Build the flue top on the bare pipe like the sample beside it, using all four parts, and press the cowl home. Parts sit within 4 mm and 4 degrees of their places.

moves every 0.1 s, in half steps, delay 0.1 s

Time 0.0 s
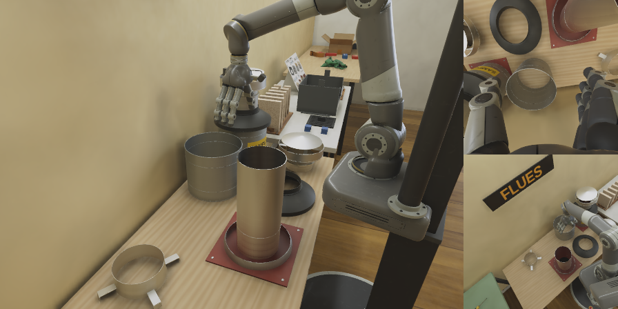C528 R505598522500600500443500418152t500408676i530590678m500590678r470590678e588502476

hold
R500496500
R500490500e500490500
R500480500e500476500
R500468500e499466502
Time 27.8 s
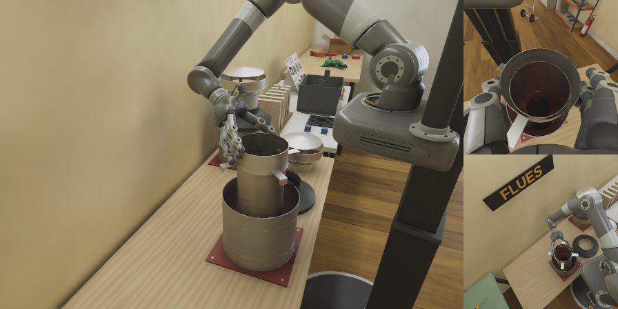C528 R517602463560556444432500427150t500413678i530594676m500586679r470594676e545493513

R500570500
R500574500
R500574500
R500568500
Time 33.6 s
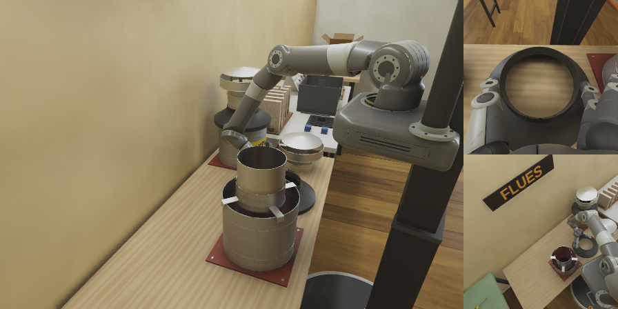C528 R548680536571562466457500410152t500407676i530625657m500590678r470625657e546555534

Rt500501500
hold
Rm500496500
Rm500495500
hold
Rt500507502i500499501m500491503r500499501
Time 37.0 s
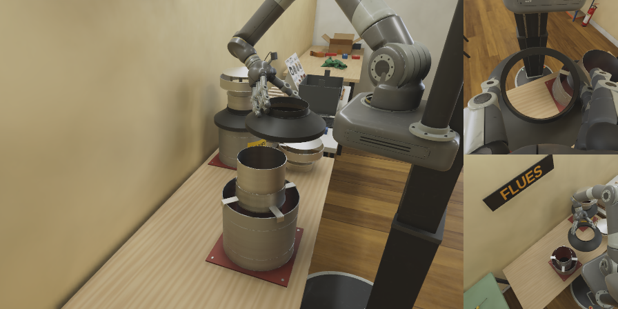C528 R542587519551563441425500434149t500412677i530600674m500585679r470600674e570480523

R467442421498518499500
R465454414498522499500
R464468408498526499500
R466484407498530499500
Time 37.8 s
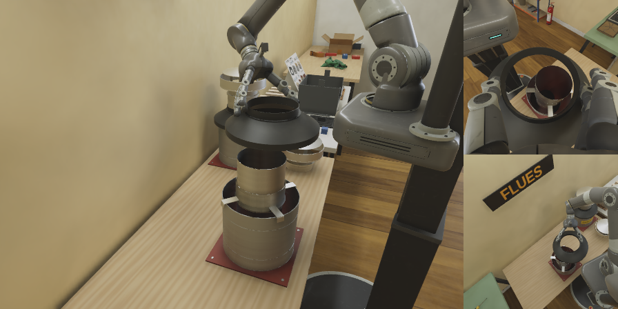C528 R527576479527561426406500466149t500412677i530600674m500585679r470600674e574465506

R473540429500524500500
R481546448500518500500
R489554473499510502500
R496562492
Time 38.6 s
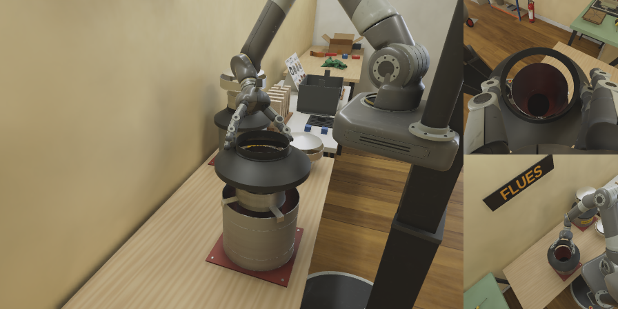C528 R521599464515561422402500481149t500412677i530600674m500585679r470600674e564473510

R502512501
R500506503
hold
hold
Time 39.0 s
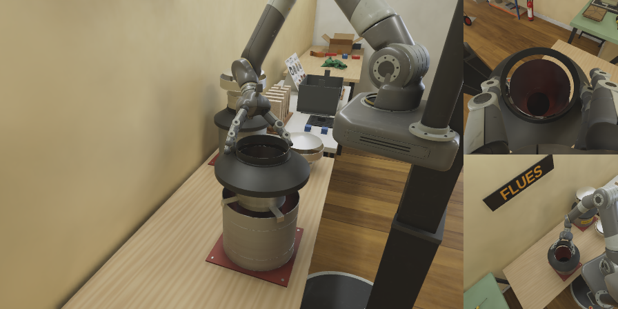C528 R521602464514562422402500482149t500412677i530600674m500585679r470600674e562475512

hold
R500500500
R500504500
R500506500m500430500
R502508501499500502500
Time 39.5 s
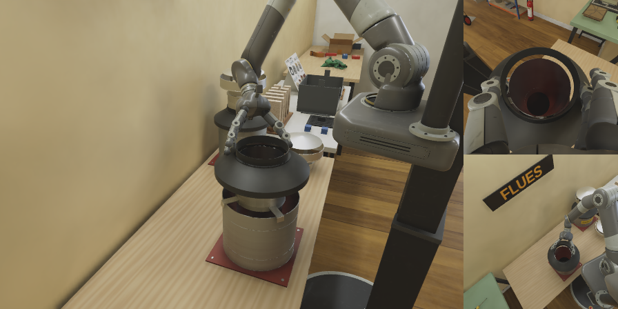C528 R521602464514562423402500482149t500412677i530600674m500585679r470600674e562475512

R502508501
R502508501
R499506502
R499506502
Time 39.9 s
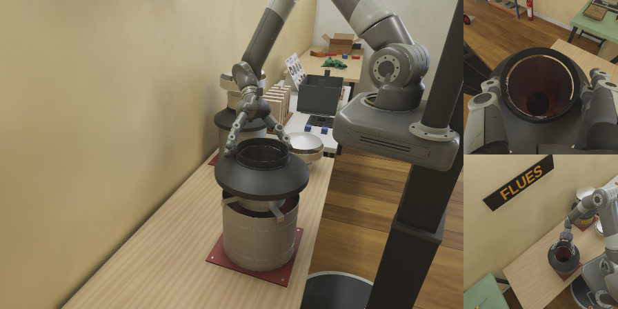C528 R521604464514562422402499482149t500412677i530600674m500585679r470600674e561477513

R500508500
R501508498
R500504500
hold
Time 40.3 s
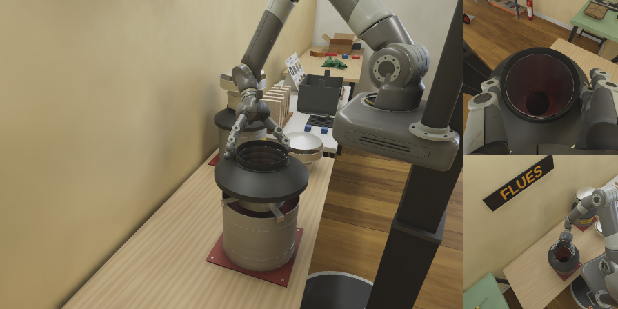C528 R521607464514562422402499482149t500412677i530600674m500585679r470600674e560478514

R502500501
hold
hold
R500514500
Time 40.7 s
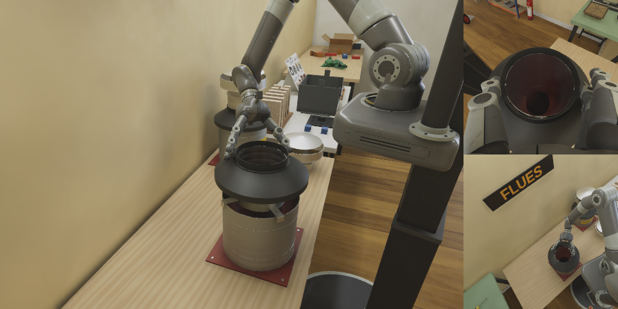C528 R521607464514562422402499482149t500412677i530600674m500585679r470600674e560479514

R500532500
R500544500
R500546500
R500544500
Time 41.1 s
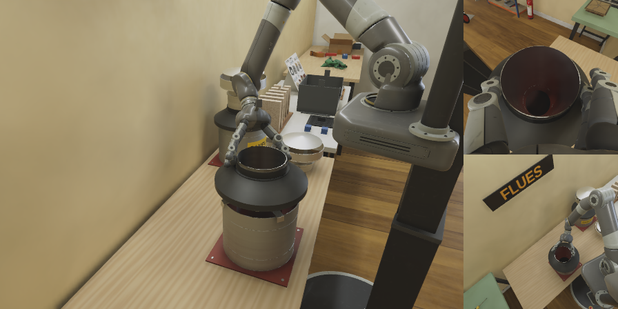C528 R521613464514561422402499482149t500412677i530600674m500585679r470600674e557483517

R502542501500500500500
R502534501
R500524503
R499518502
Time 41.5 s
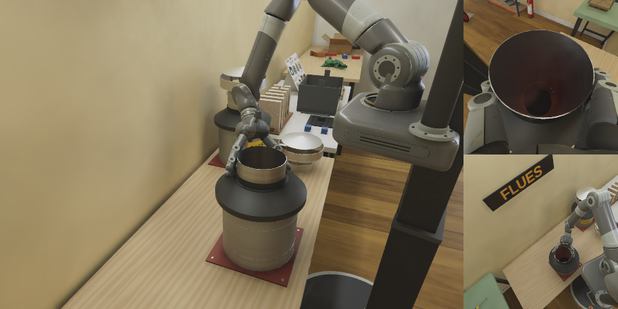C528 R521624464514561422402499482149t500412677i530600674m500585679r470600674e553491520

R500514500
R501508498
hold
hold
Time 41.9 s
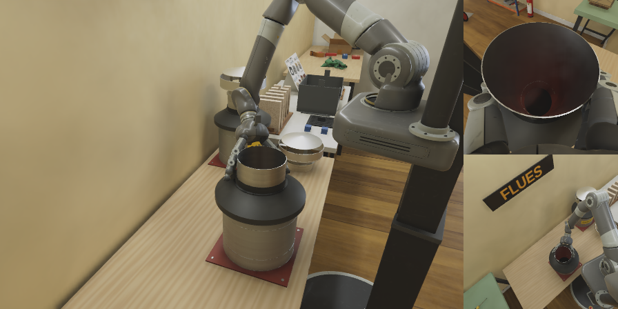C528 R520626465514561422402499482149t500412677i530601674m500585679r470600674e552494521

Rt500520506m500464506r500497501
Rt500499500m500500501r500500501
R503498500t500498500m500501500r500500501
R501496498m500501500r500499500
Rt500501501
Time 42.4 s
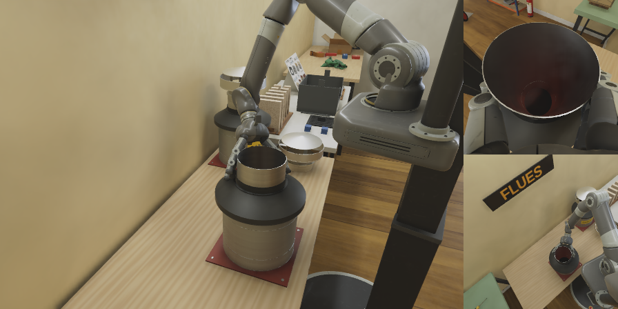C528 R521626465514561422402499482152t500409677i530601674m500587679r470601674e552494521

Rr500499500
hold
Rm500499501
R500498503t500502501
R499486514t500503501
R496472530
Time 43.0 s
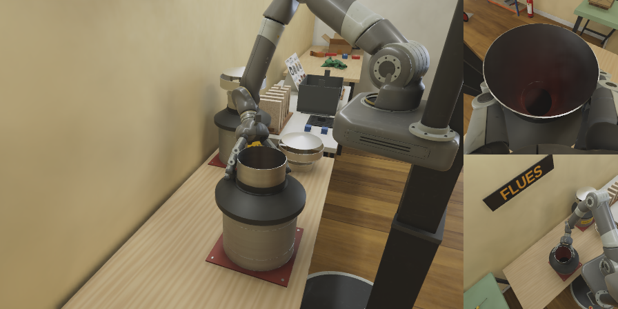C528 R521626465514561422402500482152t500409677i530601674m500588679r470600674e552493521

R496464549504498501500t500501500
R502464561507498501500t500498499i500511493m500502499r500511494
R515476572515494504500t500496499i500517488m500503499r500516490
R532492578523492506500t500496499i500519487r500516489
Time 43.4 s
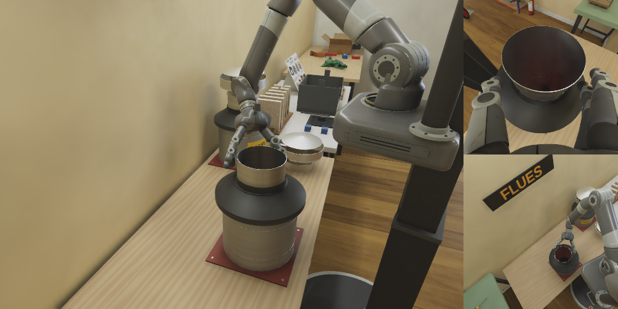C528 R520619474514564424402499481152t500411678i530602674m500587680r470602673e557487520

R538500576531490507500t500498499i500515489m500502499r500514489
R539504569535490508500i500509493r500510492
R539508566536490509500i500504496r500507494
R540510564536490509500t500499499i500502498r500504497
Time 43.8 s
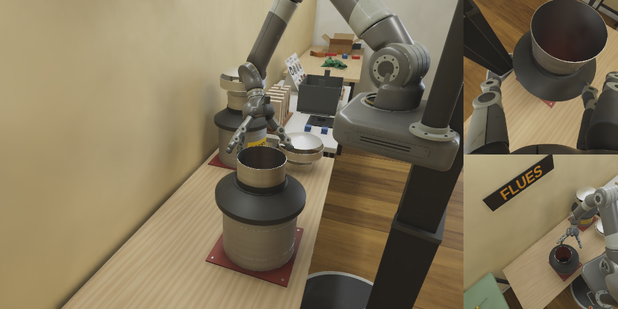C528 R528618491514579440403498475152t500408677i530623659m500590678r470620660e563477515

R540510567535490511500i500503497m500501500
R544512570535490511500
R546514577534492510500i500505496
R549516585529492509500
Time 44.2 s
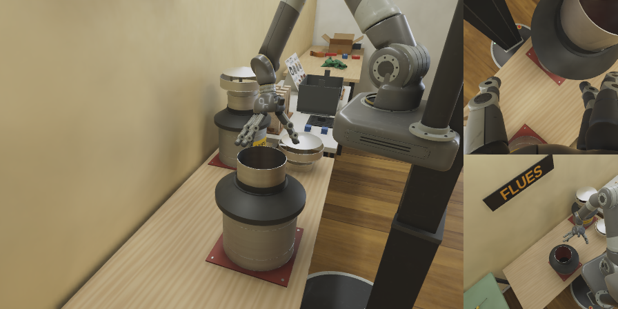C528 R536621505511591461405498469152t500408676i530621660m500591678r470625657e569469509

R553518590522492508500
R551520592513494506500i500501499
R551520592506496502500
R549522592500496500500
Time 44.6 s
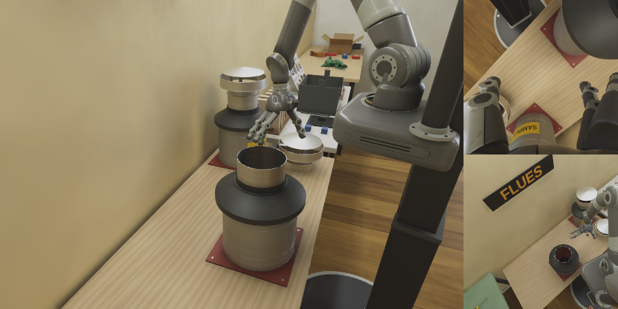C528 R548625527506598480407498462152t500407676i530625656m500591678r470624657e575468512

R547524594
R547528594500496500500
R546530592502496501500e515536548
R544532591504496501500e516538544
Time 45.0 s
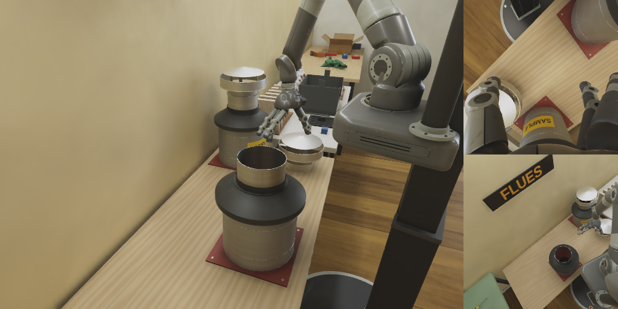C528 R559630547506598480408497460152t500407676i530625657m500591678r470624657e581475524

R544534588507496504500e523538545
R545536589509496505500e528538544
R544538591512498505500e530540543
R543540590513498506500
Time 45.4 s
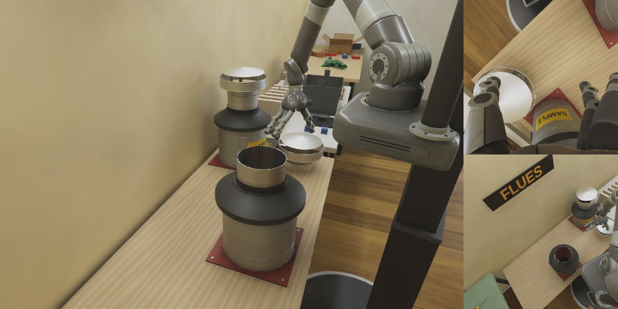C528 R569638568504598483410497457152t500407676i530625657m500591678r470624657e586484535

R541540588513496506500
R541540586513494506500
R537538580513496506500
R534536569512498507500
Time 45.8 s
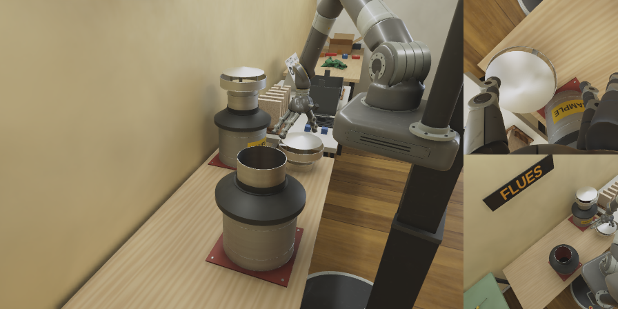C528 R579647588501600492411497454152t500407676i530625657m500591678r470624657e594494544

R523528550509498505500
R514520533506498502500
R504510514
R500504503
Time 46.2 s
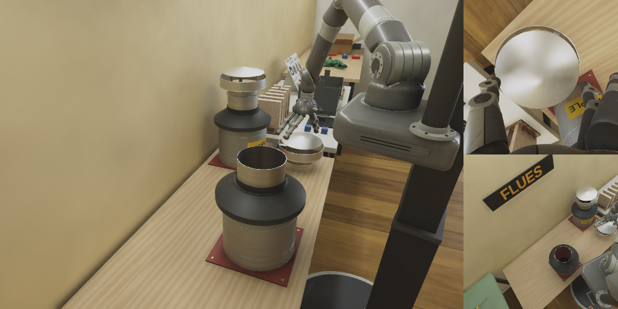C528 R584654600497600498412497452152t500407676i530625657m500591678r470624657e600502549

R500498500502500501500
hold
hold
R498500499
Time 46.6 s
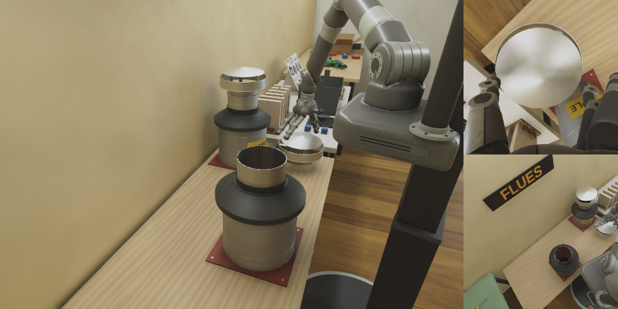C528 R585654600497600498412497452152t500407676i530625657m500591678r470624657e601502549

hold
R498500499
R498500499
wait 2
Rt500498499m500501499
Rt500491495i500498501m500509495r500499501
Rt500482488i500496503m500519489r500497502
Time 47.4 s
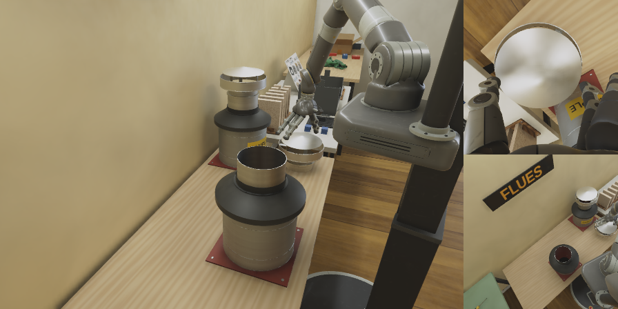C528 R584654600497600498412497452152t500407676i530625657m500591678r470624657e601502549

Rt500476483i500495503m500524485r500496502
Rt500479484i500496502m500520486r500497501
Rr500497501
Rm500506495
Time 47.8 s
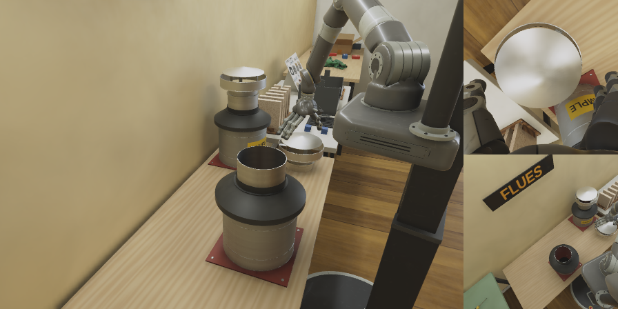C528 R584654600497600498412497452152t500385660i530619660m500615663r470620660e601502549

Rr500499500
hold
R500510500
R500530500
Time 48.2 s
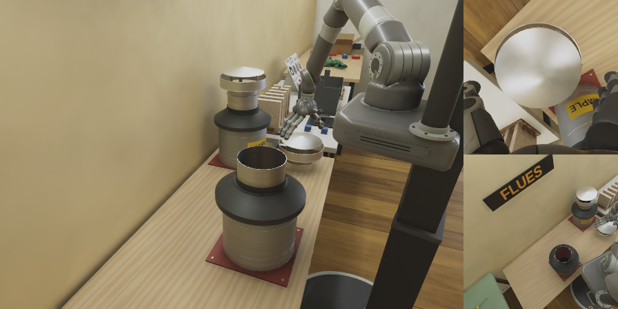C528 R584654600497600499412497452152t500380656i530619660m500618660r470618660e601502549

R500544500501500498500
R500550500
R500544500
R501536498
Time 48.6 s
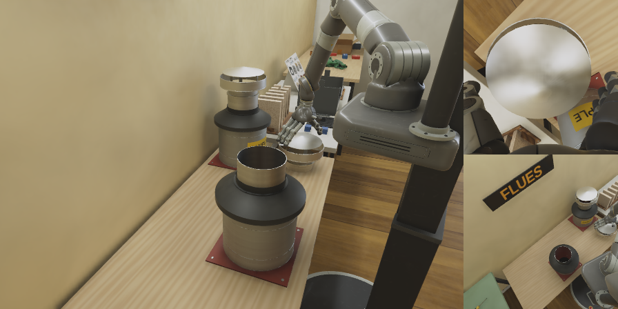C528 R584664600498600499412497452152t500380656i530619660m500618660r470618660e599509552

R500522500
hold
hold
R501500498
hold
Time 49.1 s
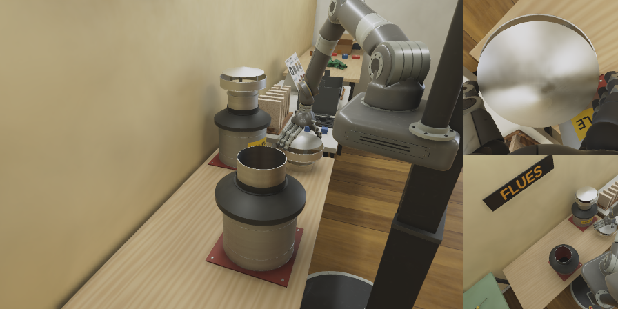C528 R584668600498600499412497452152t500380656i530619660m500618660r470618660e599513553

R500500500t500508507i500494503m500494503r500494503
hold
Rt500508507m500494503r500494503
Rt500503502i500496502m500495504r500495504
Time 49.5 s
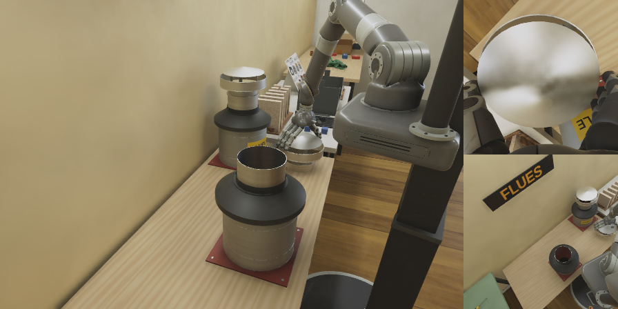C528 R584668600498600499412497452152t500383659i530614663m500614662r470614663e599513553

Ri500496503m500495504r500495504
Rr500495504
Ri500494505m500502498r500494505
Ri500493505r500494504
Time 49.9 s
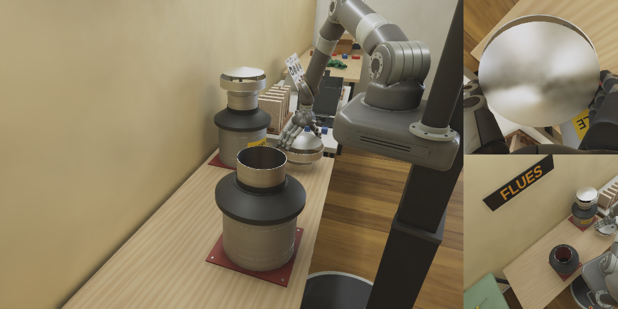C528 R584668600498600499412498452152t500385660i530610665m500611665r470608667e599513553

Ri500493505r500497502
Ri500493505r500499500
Rt500507505i500495503m500497502r500495503
Rt500520512i500488506m500490506r500487507
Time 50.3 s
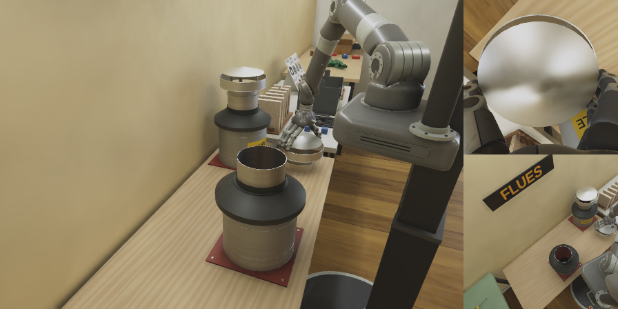C528 R584668600497600499412497452152t500384660i530606669m500613663r470606668e600513553

Rt500533517i500481508m500483509r500480509
Rt500537517i500479508m500483508r500478509
Rt500537517i500478509r500477510
Rt500537517m500485507
hold
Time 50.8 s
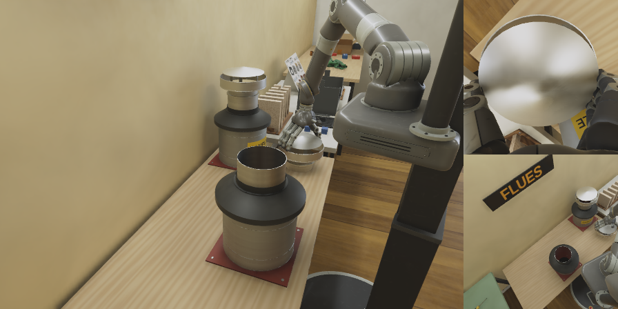C528 R584667600497600499412497452152t500387662i530604670m500608666r470604669e600513553

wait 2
R498488499
R500468497
R496448492500504500500
R491430480500508500500
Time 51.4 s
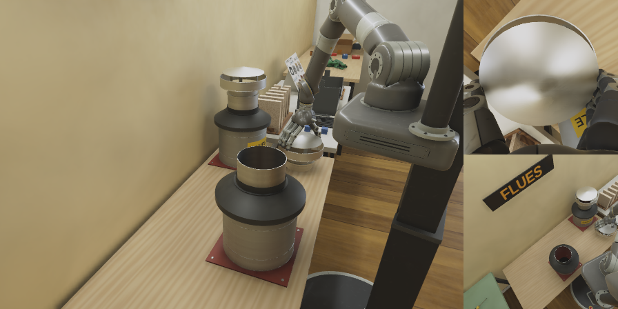C528 R584665599497600499412497452152t500387662i530604670m500608666r470604669e599510552

R482422465500512500500
R477416455500516500500
R474414447498520499500
R472412443498520499500e469420440
